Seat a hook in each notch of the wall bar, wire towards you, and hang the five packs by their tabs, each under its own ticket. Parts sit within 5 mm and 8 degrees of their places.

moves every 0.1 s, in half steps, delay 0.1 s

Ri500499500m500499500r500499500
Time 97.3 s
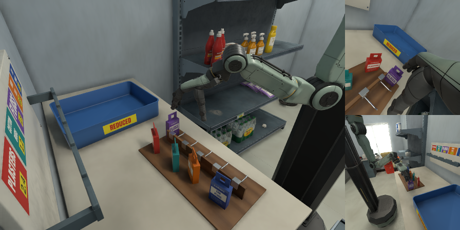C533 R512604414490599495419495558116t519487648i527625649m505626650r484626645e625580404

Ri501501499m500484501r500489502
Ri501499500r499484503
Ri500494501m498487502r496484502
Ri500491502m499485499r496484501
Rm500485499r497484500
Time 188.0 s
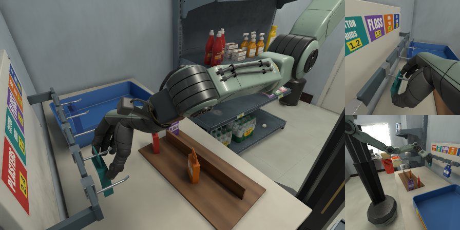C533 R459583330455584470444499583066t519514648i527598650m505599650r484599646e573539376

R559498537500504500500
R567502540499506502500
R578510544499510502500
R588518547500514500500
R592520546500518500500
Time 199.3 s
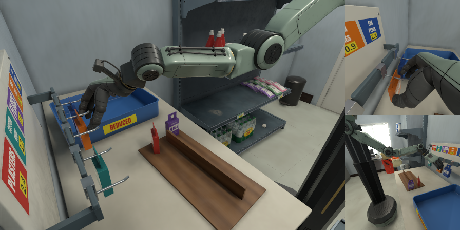C533 R433583370451581468445500583066t519514648i527599650m505598650r484599646e562540397

R558504539500504500500
R570510543502508501500
R581518547502514501500
R586524546501518498500
R586528544501520498500
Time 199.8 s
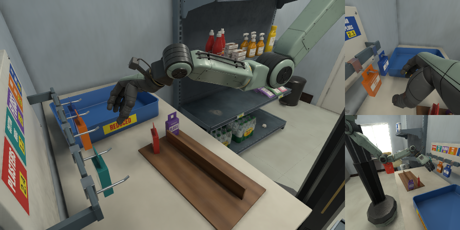C533 R454585383448581473452499588066t519514648i527599650m505598650r484599646e578559404

R584530544501522498500
R582532543501522498500
R577538541501520498500
R566546535501518498500
R540550520501512498500
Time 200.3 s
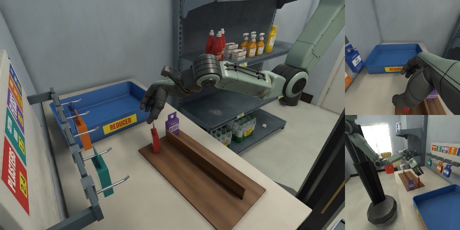C533 R476594395445582483469499595066t519514648i527599650m505598650r484599646e596570409

R514544507501508498500
R502526501
hold
hold
hold
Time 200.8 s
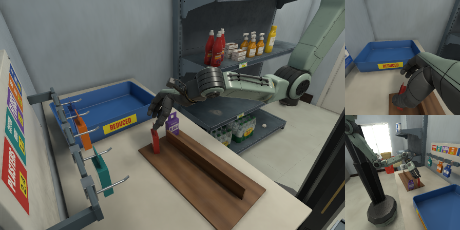C533 R479601397444582486474499597066t519514648i527599650m505598650r484599646e601572410

hold
R500522500
R498544499501502498500
R498558499
R498560499
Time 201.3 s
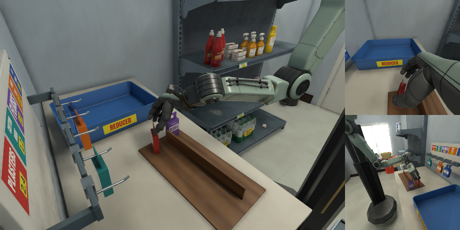C533 R479608397445582487475499597066t519514648i527599650m505598650r484599646e601572410

R502552501
R502536501
R500518500
hold
hold
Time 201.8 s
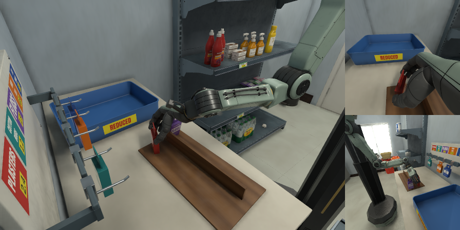C533 R479618397445582487475499597066t519514648i527599650m505598650r484599646e601572410

hold
hold
Rt500505501i500497500m500497500r500497500
Rt500506501i500495500m500495500r500495500
hold
Rt500504500i500495500m500495500r500495500
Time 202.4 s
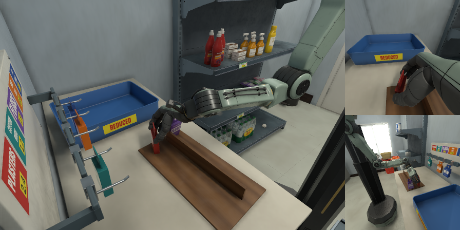C533 R479618397445582487475499597058t519518649i527595650m505595650r484596646e601572410

Rt500499500i500495500m500499500r500495500
Ri500499500r500494500
Rt501504500i500499500
Rt501510499i500498500m500498500
Rt501512498i500495499m500497499
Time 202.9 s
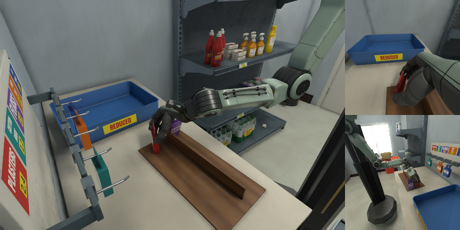C533 R479618397445582487475499597057t519517649i527593650m505593650r484589646e601572410

hold
R502486501t500510499i500492499m500495499r500498500
R501460498
R501444477498498499500
R504440444500494500500
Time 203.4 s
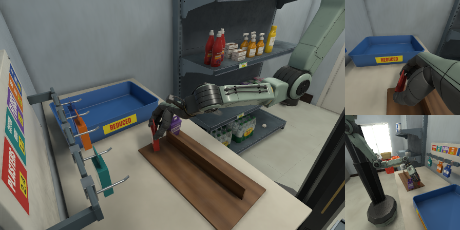C533 R479612396445582486475499597054t519520649i527592650m505592650r484587646e601572410

R507448418500490500500
R508458403500488500500
R507464399500486500500
R509468400500486500500
R508466401500486500500
